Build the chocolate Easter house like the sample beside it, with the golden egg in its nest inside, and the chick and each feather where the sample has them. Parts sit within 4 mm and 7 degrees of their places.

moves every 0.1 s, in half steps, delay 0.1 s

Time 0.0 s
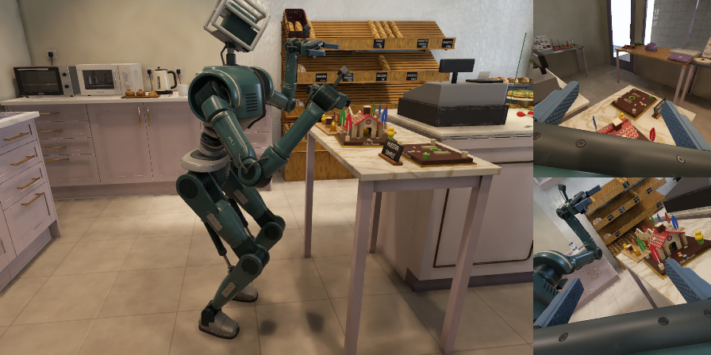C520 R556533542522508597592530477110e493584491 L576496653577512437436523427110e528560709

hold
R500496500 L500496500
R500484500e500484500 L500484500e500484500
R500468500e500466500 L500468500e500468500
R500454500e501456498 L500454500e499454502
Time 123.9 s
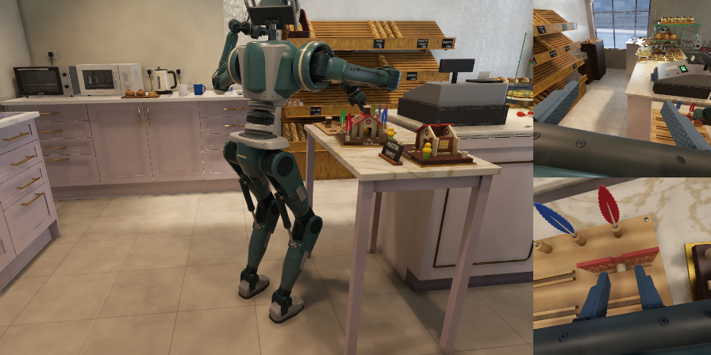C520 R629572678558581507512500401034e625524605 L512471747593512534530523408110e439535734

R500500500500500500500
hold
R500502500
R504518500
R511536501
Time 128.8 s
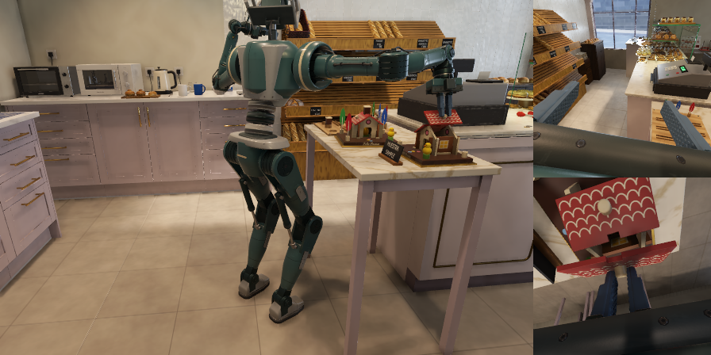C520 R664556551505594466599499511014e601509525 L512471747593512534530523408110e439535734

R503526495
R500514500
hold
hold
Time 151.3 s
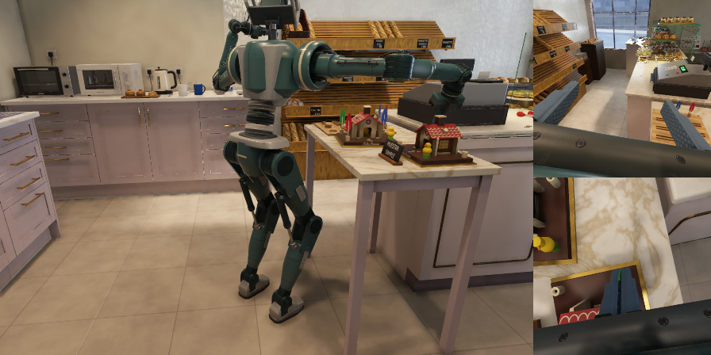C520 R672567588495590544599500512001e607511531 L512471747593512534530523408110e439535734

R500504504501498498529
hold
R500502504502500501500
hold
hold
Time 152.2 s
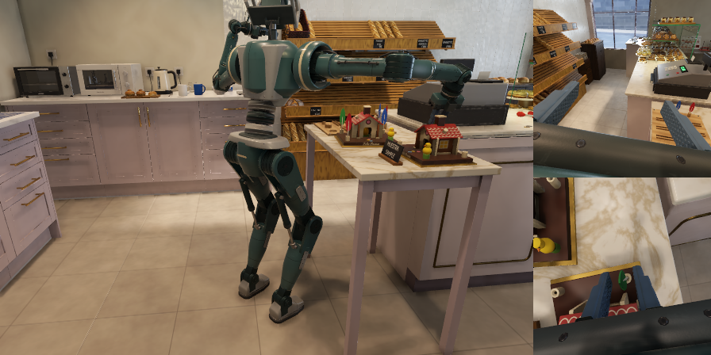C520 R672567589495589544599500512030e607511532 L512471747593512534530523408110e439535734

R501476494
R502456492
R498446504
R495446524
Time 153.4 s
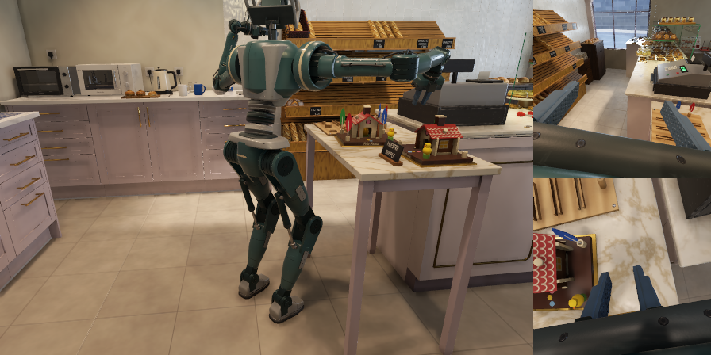C520 R665551622495589545599499512030e616511543 L512471747593512534530523408110e439535734

R479506601502502501500
R479506601
R480506604
R480508604
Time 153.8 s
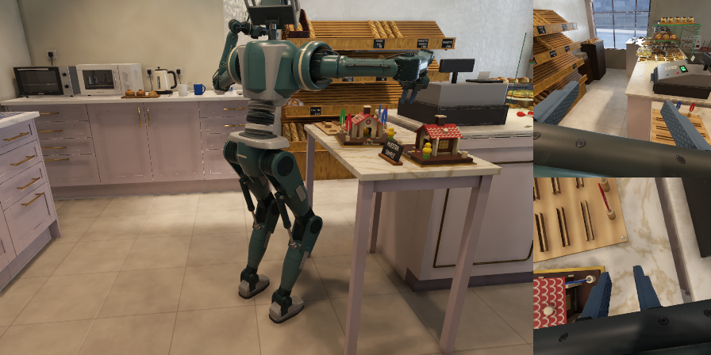C520 R660553648495589546599500512030e625512561 L512471747593512534530523408110e439535734

R479508601
R481508598e516498577
R483508585e510498570
R487508567e505500554
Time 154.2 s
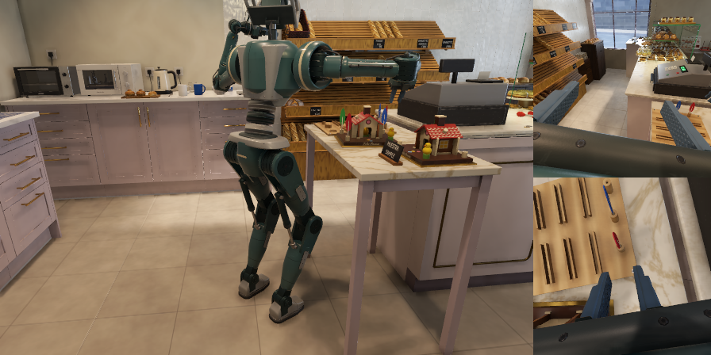C520 R656555667495589546599500512030e628513574 L512471747593512534530523408110e439535734

R490508544
R494504526
R499500511
R500500504
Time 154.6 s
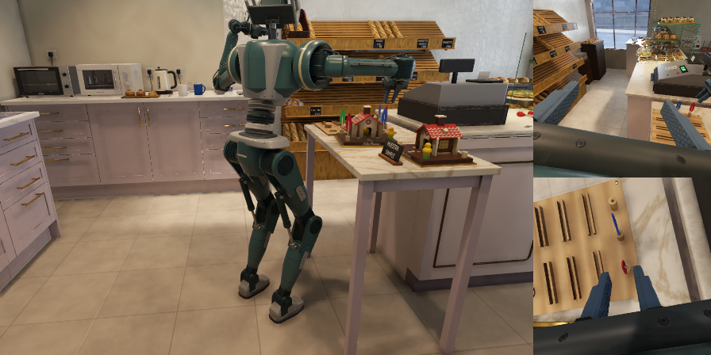C520 R654556678495589546599499512030e629513583 L512471747593512534530523408110e440535734

R500500500
hold
hold
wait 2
R501500498
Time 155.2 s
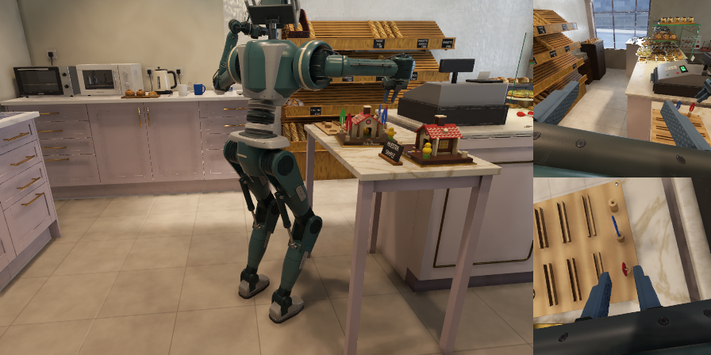C520 R654556679495589546599499512030e629513583 L512471747593512534530523408110e440535734

hold
hold
hold
R500520504
R500540509
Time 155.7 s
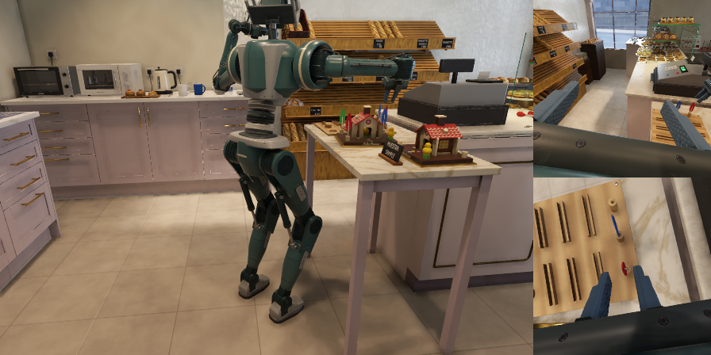C520 R654557679495588546599499512030e629513584 L512471747593512534530523408110e440535734

R498546513
R499542511
R498534508
R499528506
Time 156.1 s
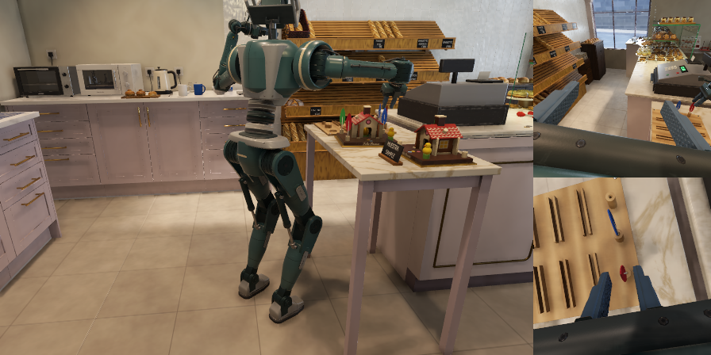C520 R654565681495589546599499512030e629516585 L512471747593512534530523408110e440535734

R500518504
R499512502
R499506502
hold
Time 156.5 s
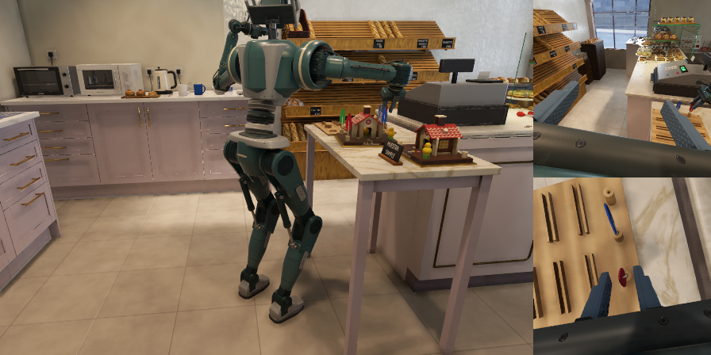C520 R654570682495589546599499512030e629518586 L512471747593512534530523408110e440535734

hold
R500500500500502500470
hold
hold
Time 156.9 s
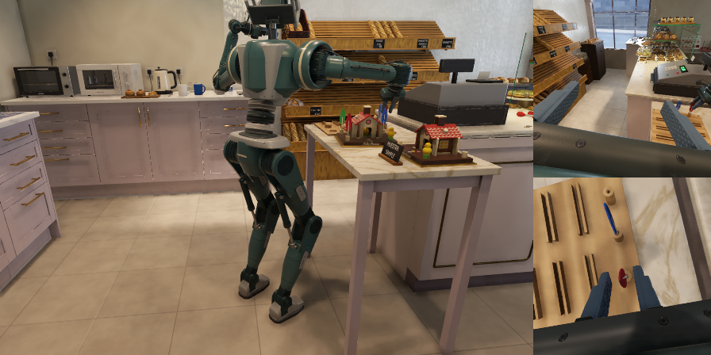C520 R653570682495589546599499511026e629518586 L512471747593512534530523408110e440535734

hold
hold
hold
R501496498
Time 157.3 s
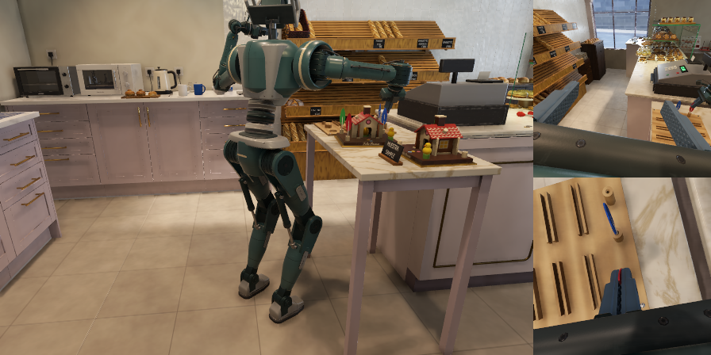C520 R653570682496589546599499511002e629518586 L512471747593512534530523408110e440535734

R500480500
R501464498
R498456490
R497456479
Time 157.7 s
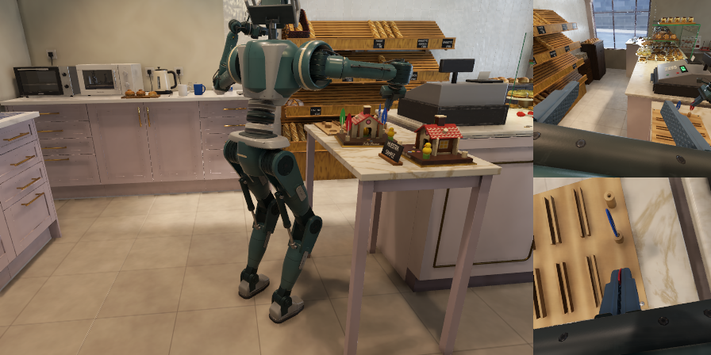C520 R654566682496589546599499511001e629517586 L512471747593512534530523408110e440535734

R492458449500500500500
R486458424
R483464407
R483474403499498502500
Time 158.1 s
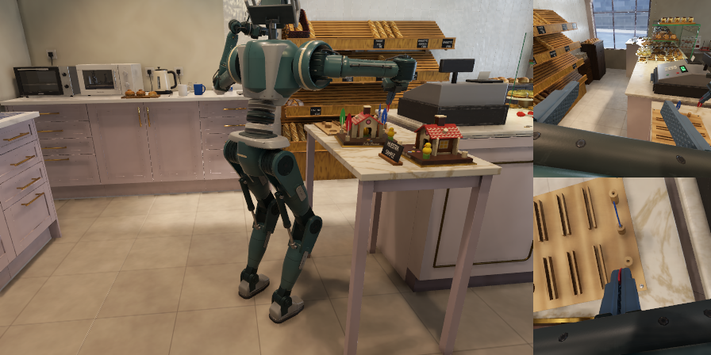C520 R652556671496588547599499511001e628513575 L512471747593512534530523408110e440535734

R482482400
R481490397
R481494397
R481496397
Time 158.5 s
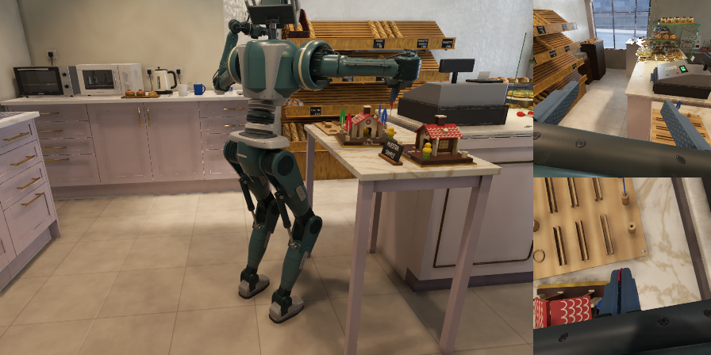C520 R648552650496588547599499511001e623512555 L512471747593512534530523408110e440535734

R481498397
R481498397
R483498398
R483498398500498500500e432494429
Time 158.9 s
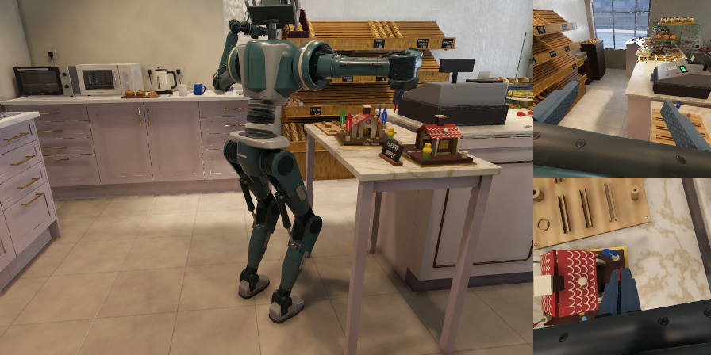C520 R644551627495588547599499511001e611510535 L512471747593512534530523408110e440535734

R481500397e428498433
R483502398e426502441
R485512399e425498450
R482524404
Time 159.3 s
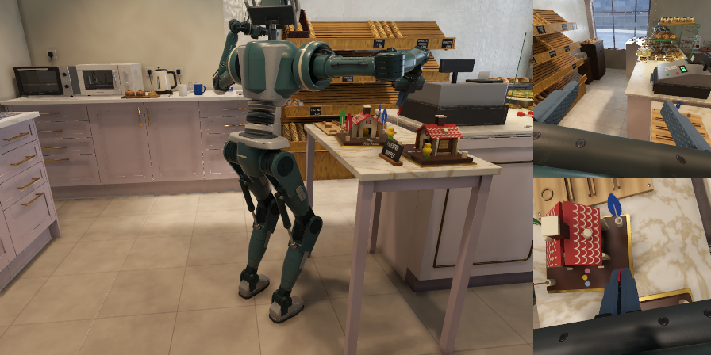C520 R640551604495588547599499512001e595509521 L512471747593512534530523408110e439535734

R485528421
R490528439
R495522460
R496514476
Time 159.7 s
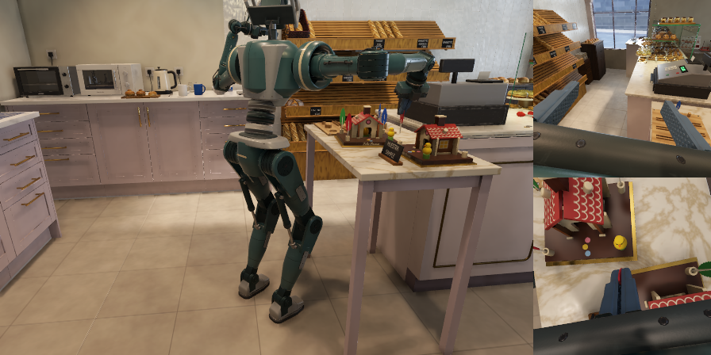C520 R637556586495588547599499512001e581508514 L512471747593512534530523408110e439535734

R499506488
hold
hold
hold
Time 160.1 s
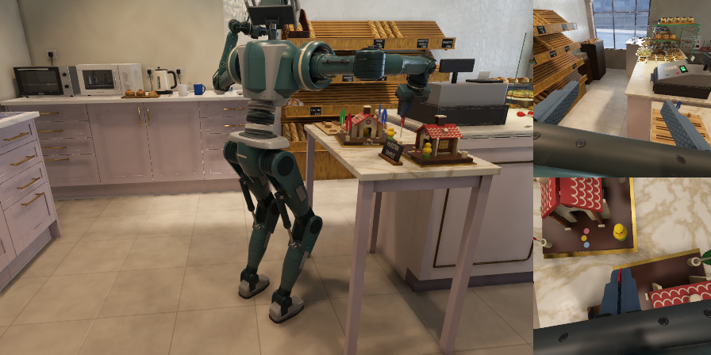C520 R637558583495588547599499512001e579508513 L512471747593512534530523408110e439535734

R497510501
R497520501497500501500
R500524500
R502524501498500499500
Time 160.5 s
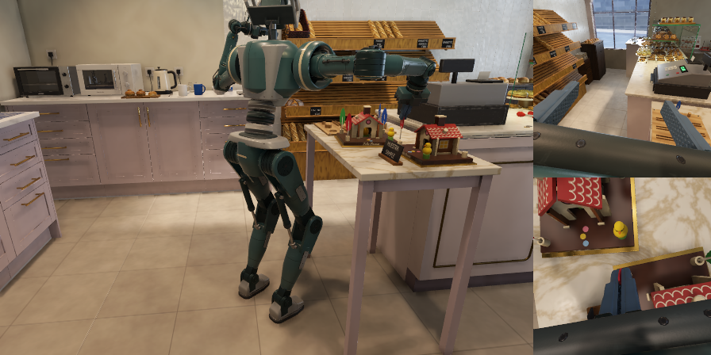C520 R636562583495589545599500512001e579507513 L512471747593512534530523408110e439535734

R499524502
R498520504
R500514504
R500510504
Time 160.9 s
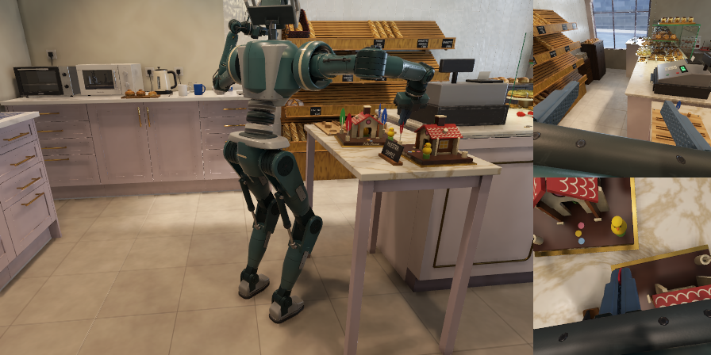C520 R636566583495589545599499512001e580507513 L512471747593512534530523408110e439535734

R500506504
R500504504
hold
R500502504502498501529
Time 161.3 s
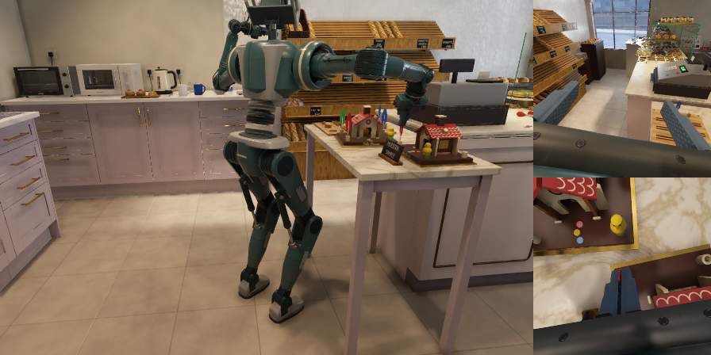C520 R636567583495590544599499512001e580507513 L512471747593512534530524408110e439535734

hold
hold
hold
hold
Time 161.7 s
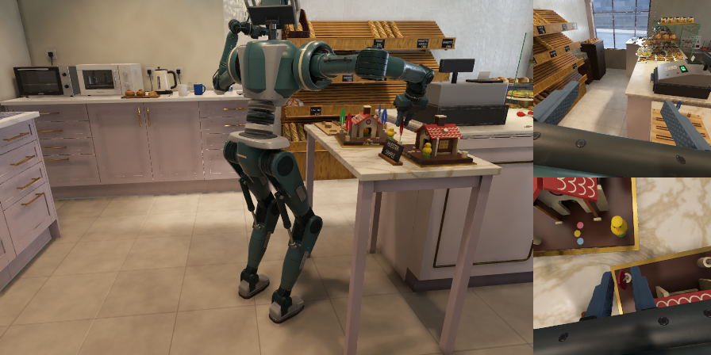C520 R636567584494589545599500513028e581507514 L512471747593512534530523408110e439535734

hold
R501496498
R501476494
R502454492e489506495
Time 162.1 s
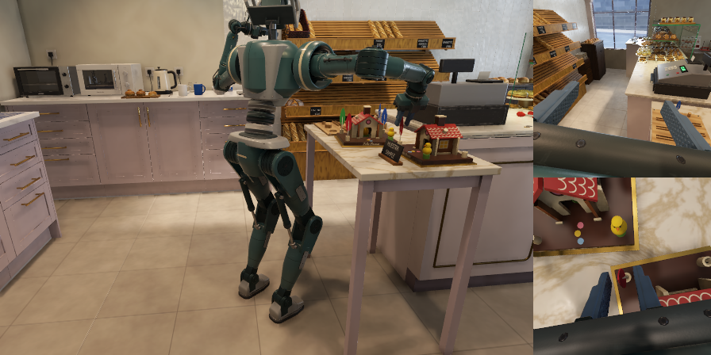C520 R636566584494589545599500513030e581507513 L512471747593512534530523408110e439535734

R504446506
R506448528
R508460562500500500500
R511474590
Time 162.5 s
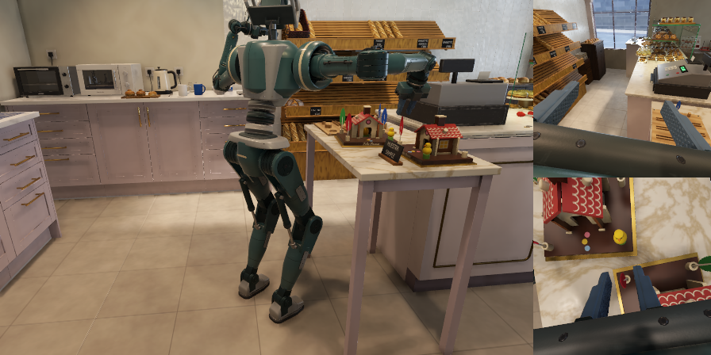C520 R637555587495589545599500513030e582508514 L512471747593512534530523408110e439535734

R514484603
R514490603
R513494605502502501500
R513498605
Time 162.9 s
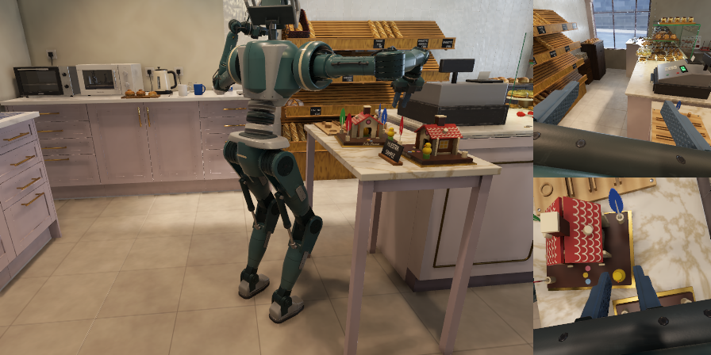C520 R640552609494589545599500513030e597508523 L512471747593512534530523408110e439535734

R513502605
R513506605501500498500
R514506603
R514506603e554504580
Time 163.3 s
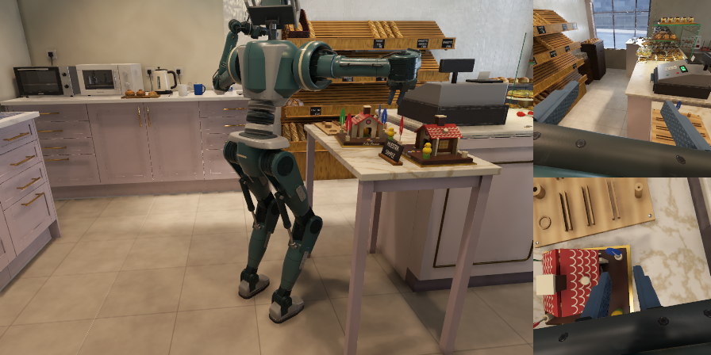C520 R643552633495589545599500512030e613511538 L512471747593512534530523408110e439535734

R513506605e549502586
R513506605e543500590
R512506602e535506593
R514504603503502499500e528504592
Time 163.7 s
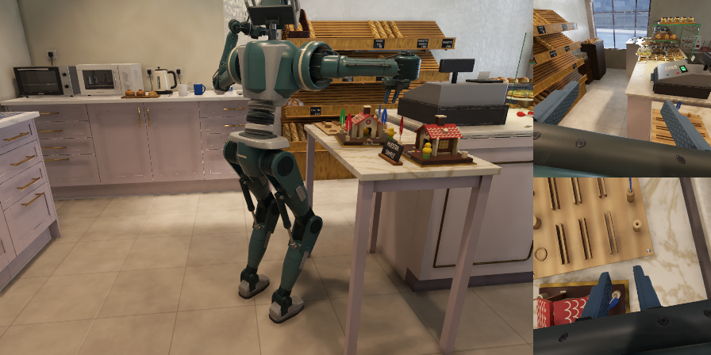C520 R646554656495589546599500512030e624512557 L512471747593512534530523408110e439535734

R514508603
R514506603
R513506605
R513506600
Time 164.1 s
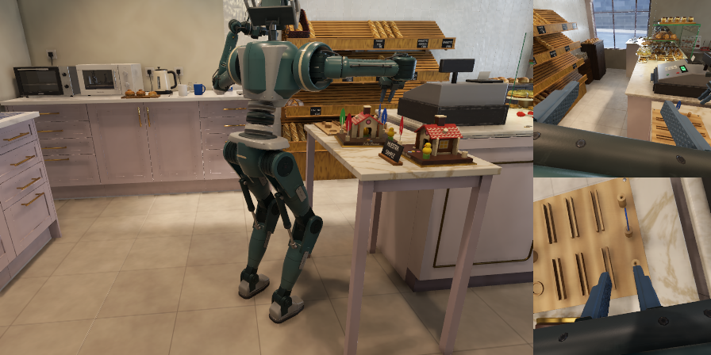C520 R649555679495589546599500512030e629513579 L512471747593513534530524408110e439535735

R511504586
R509502567
R507502546
R505502527
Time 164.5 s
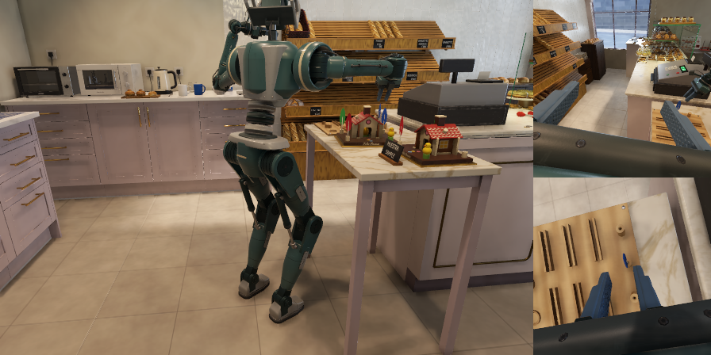C520 R651556696495589546599500512030e628513599 L512471747593512534530523408110e439535735

R504500511
hold
R500500500
R500500500
R500504500
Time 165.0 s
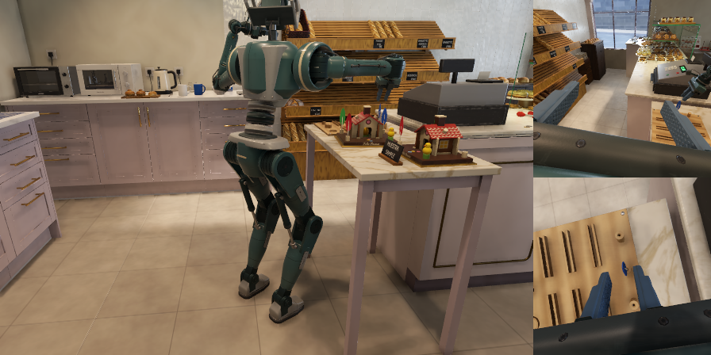C520 R652556698495588546599499512030e627513603 L512471747593512534530523408110e439535734

R500520504
R500536509
R498544513
R499544511
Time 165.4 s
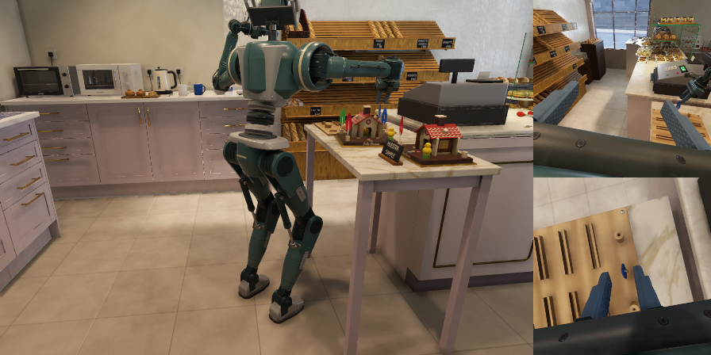C520 R652562700495588546599499512030e627515604 L512471747593512534530523408110e439535734

R500536509
R499528506
R500518504
R499512502
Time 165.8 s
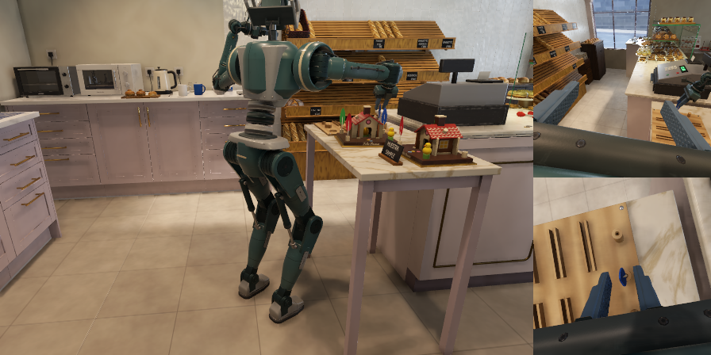C520 R651569702495588546599499512030e626518606 L512471747593512534530523408110e439535734

hold
hold
R500500500500500500470
hold
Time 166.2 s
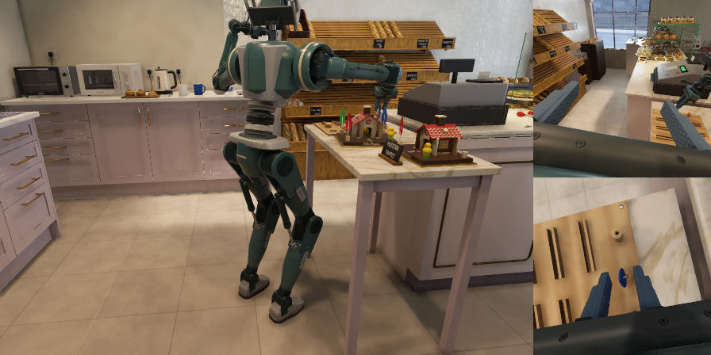C520 R651570702495588546599499512030e626519606 L512471747593512534530523408110e439535734

hold
hold
hold
hold
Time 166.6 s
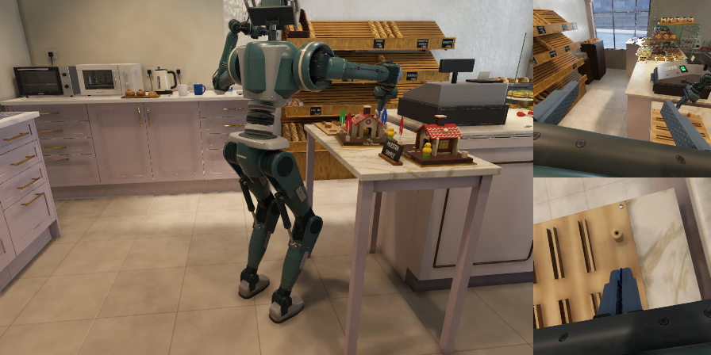C520 R651570702495588546599499512002e626519606 L512471747593512534530523408110e439535734

hold
hold
R500496500
R500480500
R500462500
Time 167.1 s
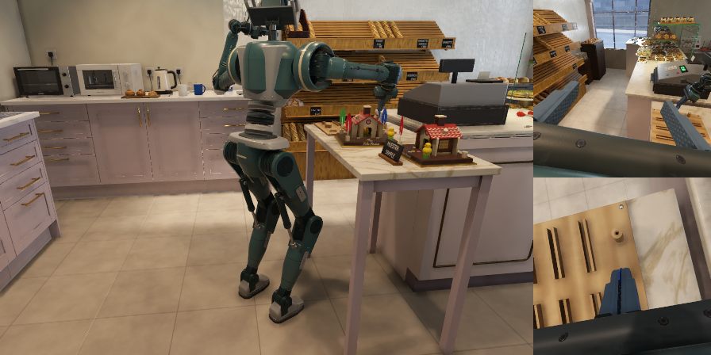C520 R651569702495588546599499512001e626519606 L512471747593512534530523408110e439535734

R503454490
R505454476
R510452447
R512448426
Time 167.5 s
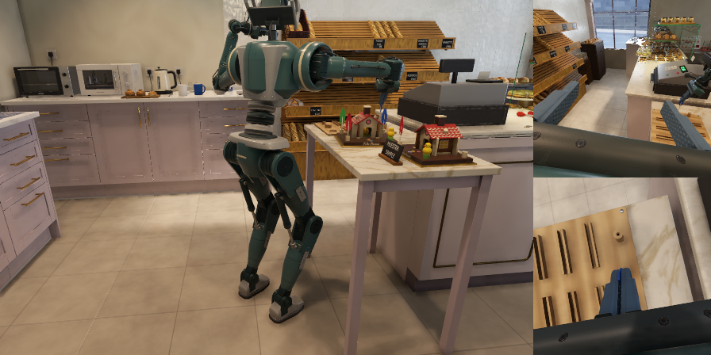C520 R652560698495588546599499512001e627515604 L512471747593512534530523408110e439535734

R514446413
R515444411
R515444411
R515446411
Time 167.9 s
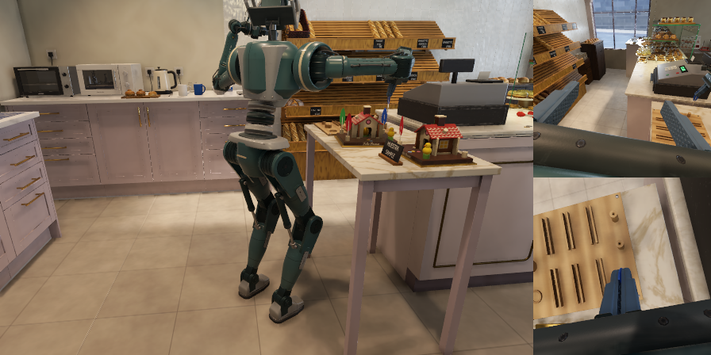C520 R656546677496588547599499511001e629510583 L512471747593512534530523408110e439535734

R516452408
R515458405e488482425
R515466401
R516474399
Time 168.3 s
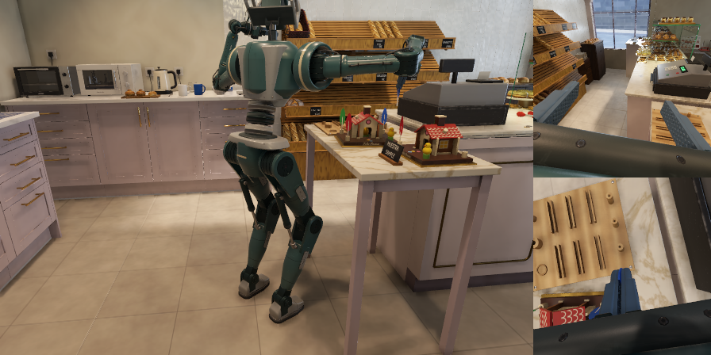C520 R658537658496588547599499511001e628507570 L512471747593512534530523408110e439535735

R518480400
R519484398
R517490397
R517496397
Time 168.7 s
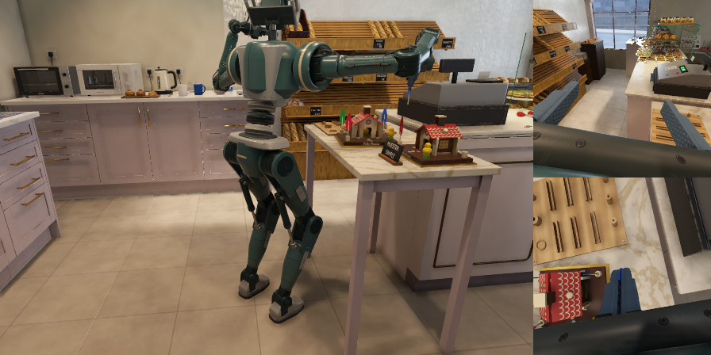C520 R662533636495588547599499511001e623507555 L512471747593512534530523408110e439535734

R518500395
R518502395
R518504395
R516504394
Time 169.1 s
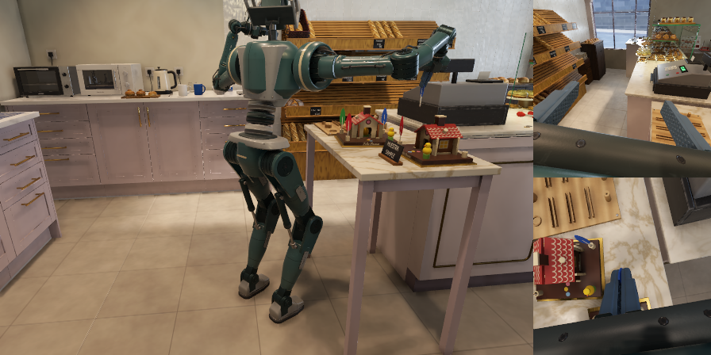C520 R666533613495588547599499511001e616508542 L512471747593512534530523408110e439535734

R518504395
R518504395
R517504397
R517506397
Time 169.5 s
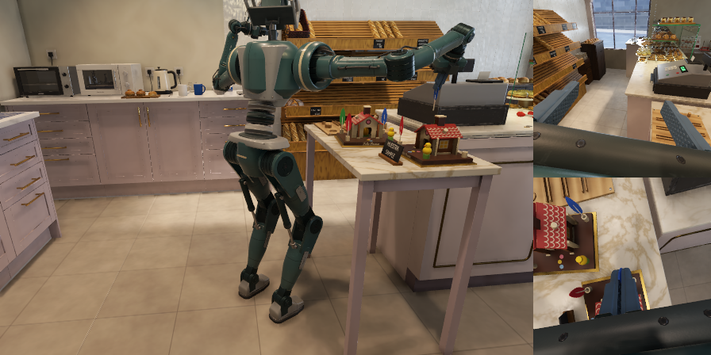C520 R670534586495588547599499511001e608509532 L512471747593512534530523408110e439535734

R518506395
R518504395
R518504395500498500500
R517508397
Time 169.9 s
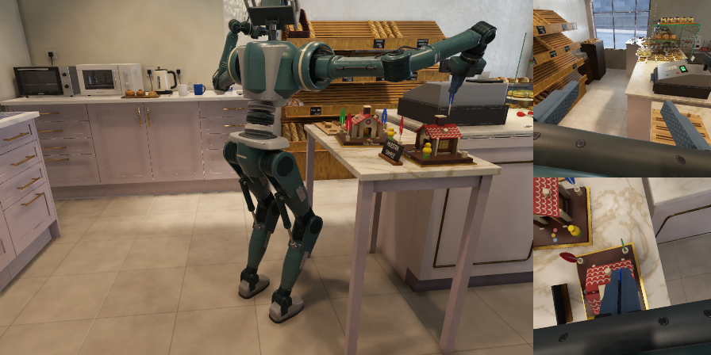C520 R674534566495588547599500512001e606509530 L512471747593512534530523408110e439535734

R516518399
R517532406
R515558425
R509578451
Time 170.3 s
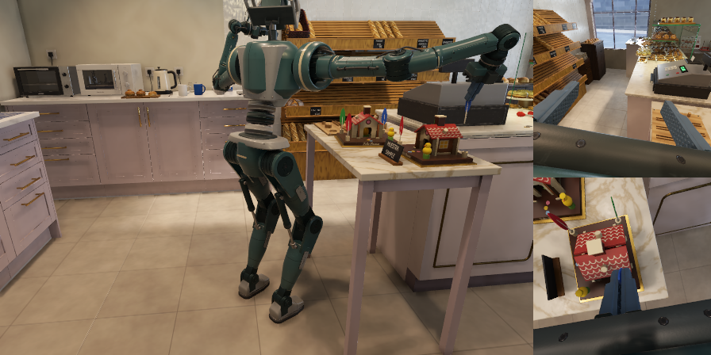C520 R677540545494588547599500512001e608509532 L512471747593512534530523408110e439535734

R504580473
R503568490
R501546498
R501528503
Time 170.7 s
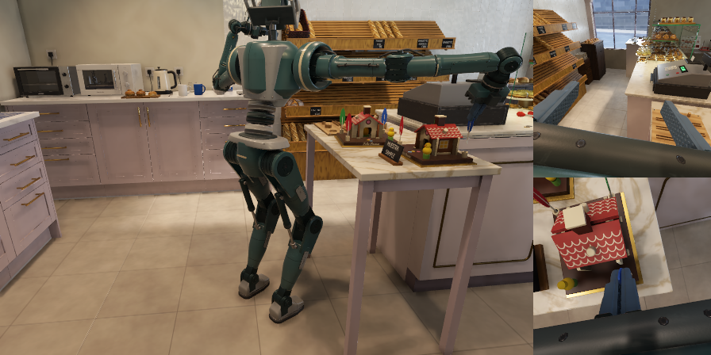C520 R678556539494588546599500512001e608510532 L512471747593512534530523408110e439535734

R502514501
R500504500
hold
hold
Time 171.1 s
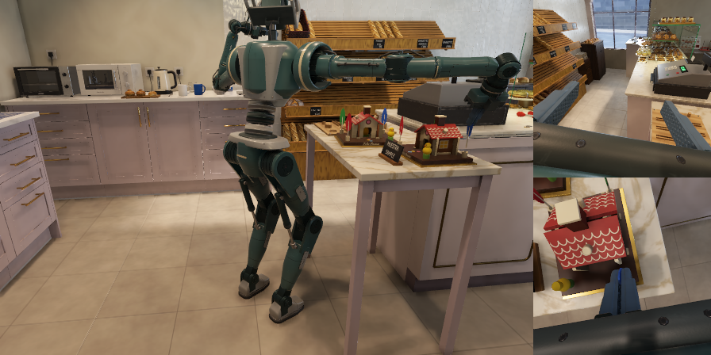C520 R678558539495589546599500512001e608511532 L512471747593512534530523408110e439535734

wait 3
R499500502
hold
R500500500
hold
hold
